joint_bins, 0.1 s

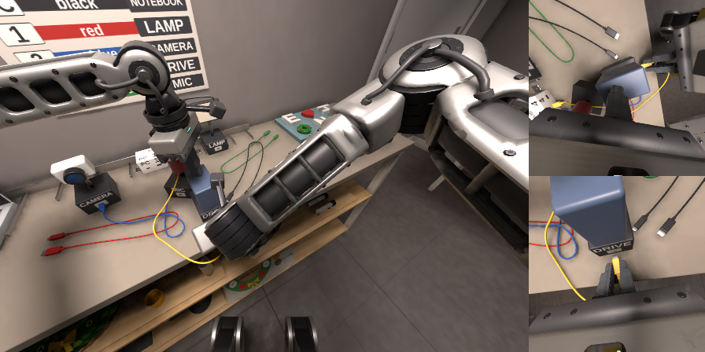R joints 100 -3 -117 118 -134 65 105, 333 106 32, 48 32 -82, 55 -84 0, 11. L joints 96 46 -88 111 -83 90 -27, 411 155 140, 2 -8 -100, -100 3 -2, 0. Torso joints 347. Base. Head 0 46. Camera 118 -1 421, 70 0 -72, 0 -100 0

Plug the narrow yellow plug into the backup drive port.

128 128 128 128 128 128 128 0 128 128 128 128 128 128 128 0 128 128 128 128 128 128
